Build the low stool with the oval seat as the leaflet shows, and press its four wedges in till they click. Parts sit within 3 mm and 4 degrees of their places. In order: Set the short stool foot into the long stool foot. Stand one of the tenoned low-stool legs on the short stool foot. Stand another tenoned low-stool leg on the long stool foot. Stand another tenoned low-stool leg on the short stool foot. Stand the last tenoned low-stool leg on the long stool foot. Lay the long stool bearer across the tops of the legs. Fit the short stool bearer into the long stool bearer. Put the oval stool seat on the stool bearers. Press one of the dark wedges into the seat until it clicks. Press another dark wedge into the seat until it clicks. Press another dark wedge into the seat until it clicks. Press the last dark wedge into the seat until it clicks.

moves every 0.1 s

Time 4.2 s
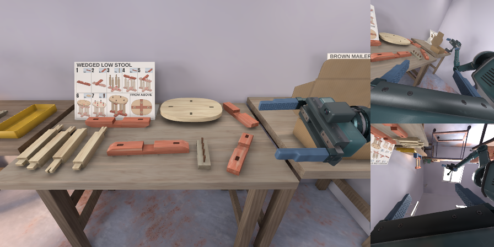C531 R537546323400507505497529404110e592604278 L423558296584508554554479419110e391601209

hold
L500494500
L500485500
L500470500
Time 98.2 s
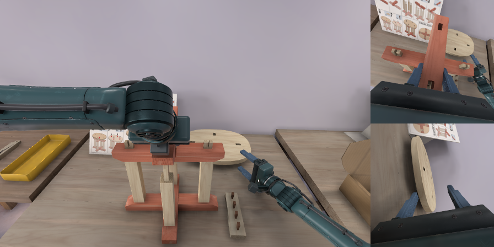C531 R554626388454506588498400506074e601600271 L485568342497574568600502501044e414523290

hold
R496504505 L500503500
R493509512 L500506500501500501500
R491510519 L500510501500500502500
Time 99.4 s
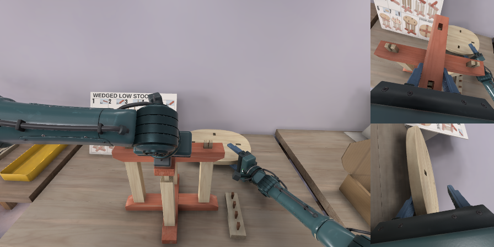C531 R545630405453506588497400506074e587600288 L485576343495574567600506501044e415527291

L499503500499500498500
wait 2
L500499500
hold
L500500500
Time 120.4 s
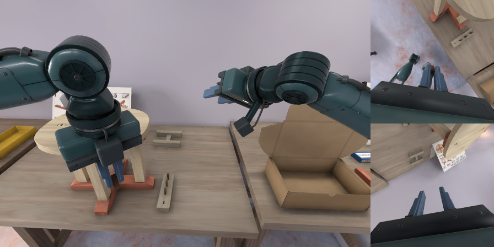C531 R516546358453546575415456473036e608553301 L461566312493599508582501557010e398526282

L458461523499530500500e479480476
L458471532500527501500e485487482
L459482541501523501500e493496492
L461493548501519500500e499505501
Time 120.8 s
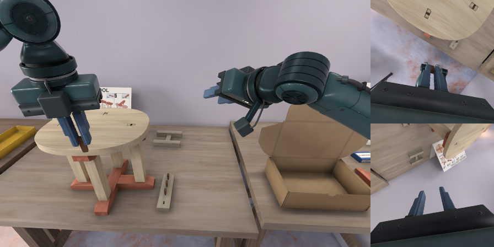C531 R516546358453546575414456473036e608553301 L443555326496600508597502523010e391520274

L465503553500515500500e506509509
L468509553500512501500e511508513
L470514552501511501500e514508515
L473519547501510501500e515509514
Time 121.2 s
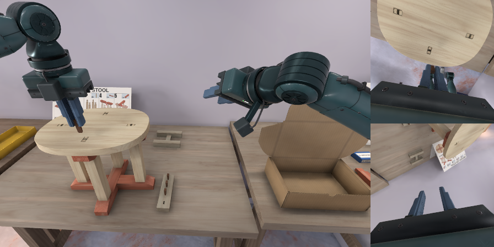C531 R516546358453546575414456473036e608553301 L429559347498600507600502506010e395524279

L483522531501506501500
L493521515
L499514505501501500500
hold
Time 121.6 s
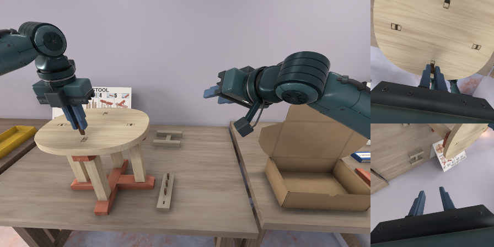C531 R516546358453546575414456473036e608553301 L426565353498600508600502501010e398527282

hold
L500500500
L500501500
L500508499
L501514499
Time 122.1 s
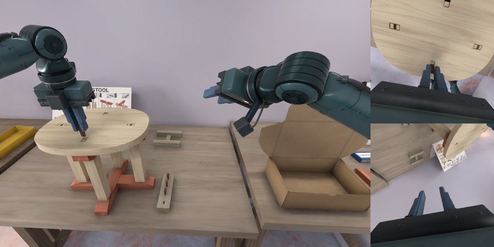C531 R516546358453546575414456473036e608553301 L426568353498600508600502501010e397528282

L501517500500500501500
L501517500
L501516500
L500514500
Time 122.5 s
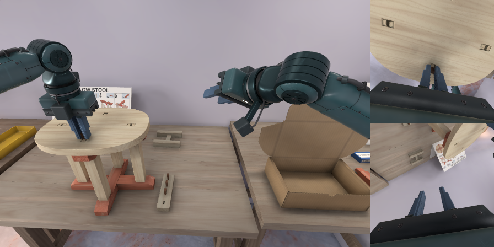C531 R516546358453546575415456473036e608553301 L426573353497600508600503501010e396531282

L500511500
hold
L500505500
L500499500
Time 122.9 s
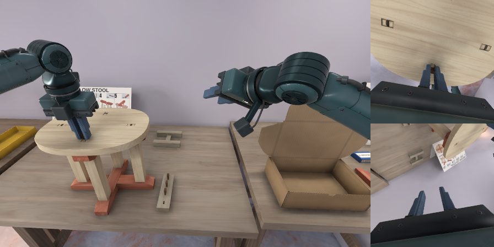C531 R516546358453546575414456473036e608553301 L426573353497600508600503501010e396532282

L500498500
hold
hold
hold
L500498500500500500514
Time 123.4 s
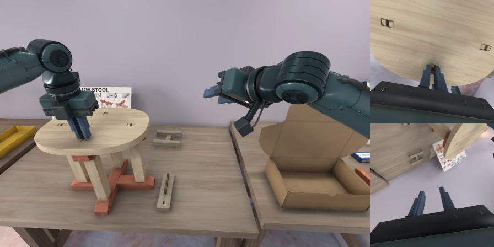C531 R516546358453546575414456473036e608553301 L426573353497600508600503501010e396532282

hold
hold
hold
L500498500
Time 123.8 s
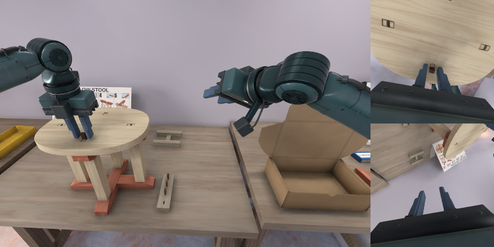C531 R516546358453546575414456473036e608553301 L426573353497600508600503501024e396531282

L499487499
L495476497502499500500
L476473494511497501500e477488478
L457478491518494502500e459494460
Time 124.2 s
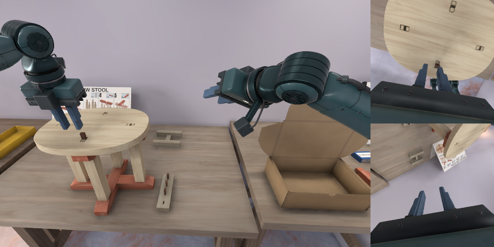C531 R516546358453546575415456473036e608553301 L419563351495598518600504505024e392528278

L456487490518494501500
L467495493514495501500
L483500498507498501500
hold
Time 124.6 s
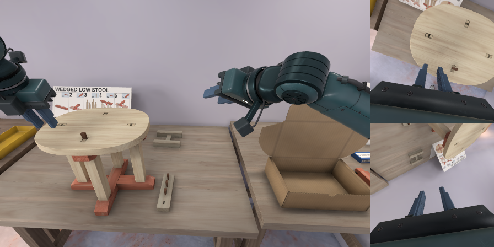C531 R516546358453546575414456473036e608553301 L408561349493594534599504510024e380529265

L500500500500500500500
hold
hold
B501504503
B504510510
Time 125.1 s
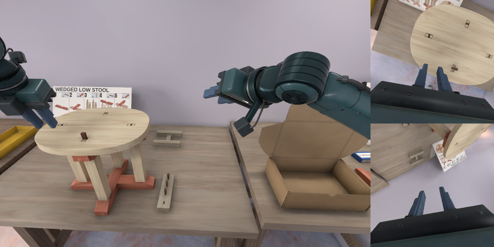C531 R516546358453546575415456473036e608553301 L408561349492594534599504511024e380529265

B506516517
B508522523
B510527527
B512532532
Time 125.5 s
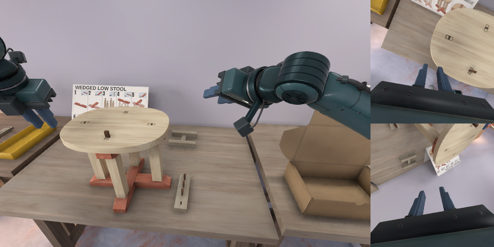C531 R516546358452546575415455473036e608553301 L408561349492594534599504511024e380529265

B512534534
B512535536
B512535536
B512533534
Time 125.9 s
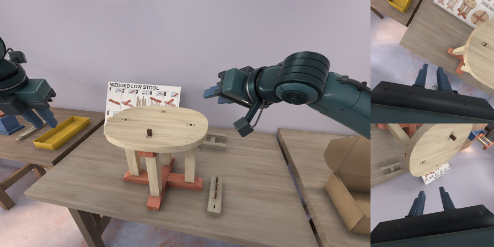C531 R516546358453546575414456473036e608553301 L408561349493594534599504511024e380529265

B511530531
B509526526
B508521522
B506515516
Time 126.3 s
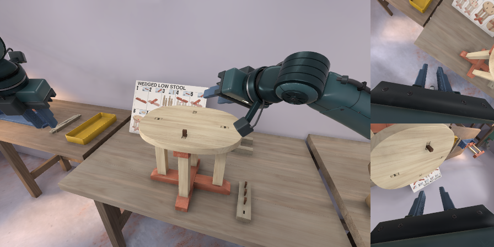C531 R516546358453546575414456473036e608553301 L408561349493594534599504511024e381529265

B503508509
hold
hold
hold
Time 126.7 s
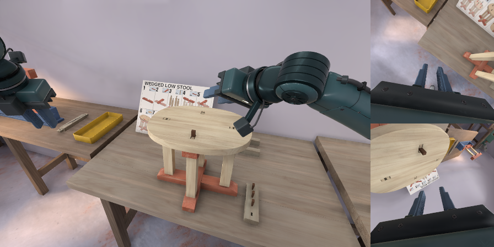C531 R516546358453546575414456473036e608553301 L408561349493594534599504511024e380529265

hold
L499500500
hold
hold
hold
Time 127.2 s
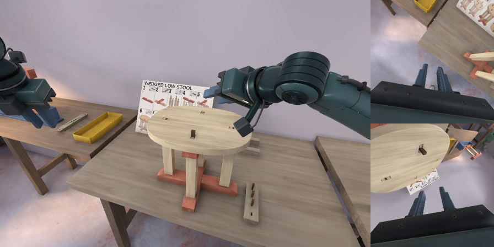C531 R516546358453546575414456473036e608553301 L408561349493594534599504511024e380529265

R504499499493506504488
R509499498486513509500
R515498497479519514500
R520499496474524517500
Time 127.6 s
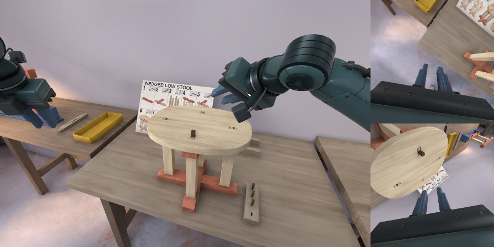C531 R521545357461557572420440504024e606551303 L408561349493594534599504511024e380529265

R524500494471526518500
R528501493470527518500
R532501492470527518500
R534502491471527518500
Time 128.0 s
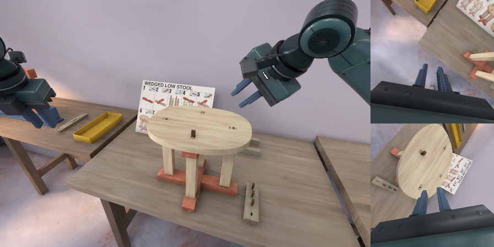C531 R533546354469577556450437559024e606549303 L408561349493594534599504511024e380529265

R536506490471527518500
R536513490470526518500
R533527491473524517500
R530542491476522515500
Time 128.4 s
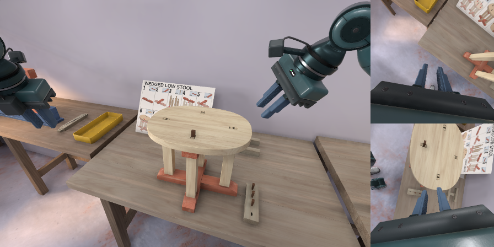C531 R548554350465587534494462592024e613550296 L408561349493594534599504511024e380529265

R524554493480518512500
R518559495484514510500
R513561496488511507500
R510562497491509505500
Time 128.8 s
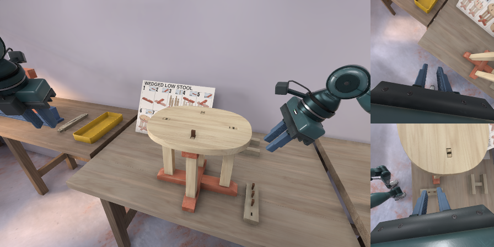C531 R555580348459589521517485597024e623553281 L408561349493594534599504511024e380529265

R507561497493506504500
R506562498494505504500
R506563498495505503500e502502494
R505561499496504503500
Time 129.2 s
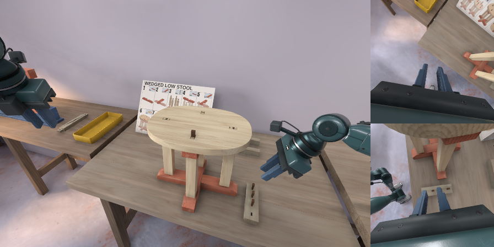C531 R558607347455588517525495597024e625554276 L408561349493594534599504511024e380529265

R505560499496504503500
R504557498496504502500
R503544498497503501500
R502528499498502501500
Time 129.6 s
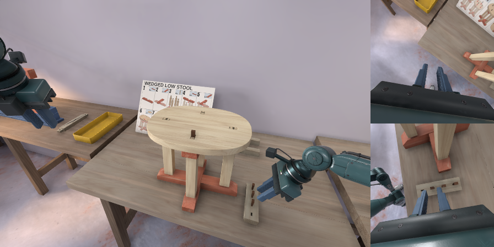C531 R559628346453587514530501595024e624560276 L408561349493594534599504511024e380529265

R501513500
hold
hold
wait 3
R501499500
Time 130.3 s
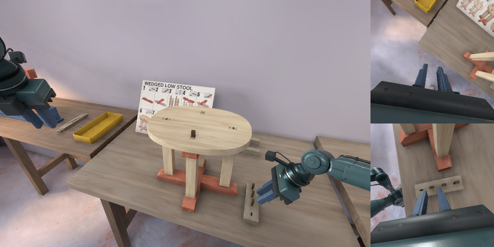C531 R559630346453587514531501595024e623561277 L408561349493594534599504511024e380529265

hold
hold
hold
R495508500
R491516501
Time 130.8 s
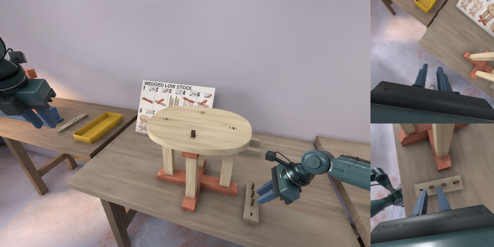C531 R559631346453587514531501595024e623562277 L408561349493594534599504511024e380529265

R490518502
R492515502499501500500
R495509501
R499503501500500500500
